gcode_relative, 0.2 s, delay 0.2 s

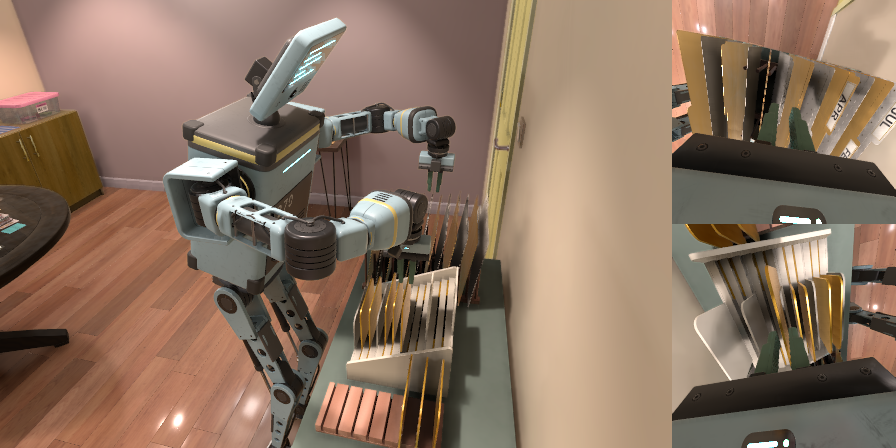R 455 -97 1004, 1 0 -100, -99 -10 -1, 15. L 437 373 1045, -4 0 -100, 100 9 -4, 17. Base. Camera 647 -995 1686, -34 80 -49, 93 36 -5

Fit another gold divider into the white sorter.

T1 G91 G1 X1.2 Y-0.9 Z-7.5
